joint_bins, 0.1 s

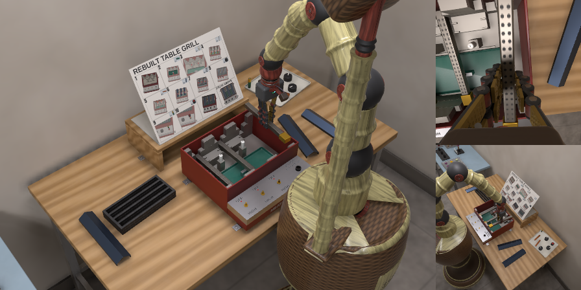R joints 24 4 40 103 -1 33 -10, 454 -187 195, -1 -1 -100, -22 -98 1, 19. Torso joints 293. Base. Camera -389 1013 1503, 48 -53 -70, -74 -67 0

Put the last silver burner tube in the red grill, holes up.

127 129 129 128 129 126 123 18 128 128 128 128
